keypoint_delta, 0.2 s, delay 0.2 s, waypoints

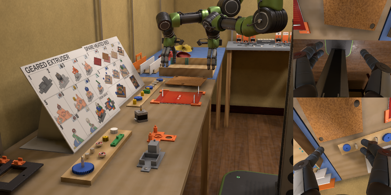R 119 328 1805, 0 100 -1, -51 -1 -86, 93, tips 0 -56 146, 12 54 147, -12 54 147. L 336 329 1703, 0 100 -1, 34 1 94, 94, tips 0 56 145, 12 -55 146, -12 -55 146. Base. Camera 444, -1 28 96, 100 2 0

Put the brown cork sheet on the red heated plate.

R500500498502500504498500496t500499500i500500500m500500500 L500500498498500496502500504t500500501i500500500m500500500 B519474533
